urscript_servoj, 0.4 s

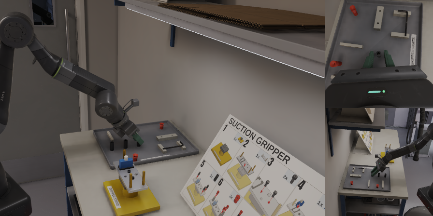R joints 26 29 93 25 24 145, 559 -264 36, 61 -11 -79, -17 -98 0, 30. Torso joints 333. Base. Camera -212 -1095 644, 68 63 -38, 69 -72 6
servoj([0.4468, 0.5001, 1.6157, 0.4291, 0.4125, 2.5290])
rq_move(186)
set_torso([0.333])
set_base([0.000, 0.000, 0.0000])

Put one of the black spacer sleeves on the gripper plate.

servoj([0.4421, 0.4992, 1.6192, 0.4123, 0.4073, 2.5436])
rq_move(255)
